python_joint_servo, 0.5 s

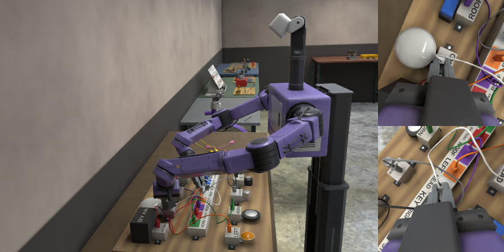R joints 67 5 102 65 -50 -87 -48, 461 141 78, -37 56 -74, 83 56 1, 12. L joints 82 50 82 71 -40 -75 -53, 598 255 69, 6 -50 -87, -100 -9 -2, 12. Torso joints 744. Base. Camera 484 1489 749, 1 -96 -29, -100 0 -4
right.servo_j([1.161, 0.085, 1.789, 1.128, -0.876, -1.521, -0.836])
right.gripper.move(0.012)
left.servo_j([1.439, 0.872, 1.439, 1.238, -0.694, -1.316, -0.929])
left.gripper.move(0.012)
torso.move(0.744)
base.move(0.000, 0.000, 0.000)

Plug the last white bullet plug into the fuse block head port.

right.servo_j([1.145, 0.055, 1.776, 1.066, -0.872, -1.526, -0.872])
right.gripper.move(0.000)
left.servo_j([1.433, 0.837, 1.422, 1.199, -0.693, -1.334, -0.928])
left.gripper.move(0.000)
torso.move(0.743)
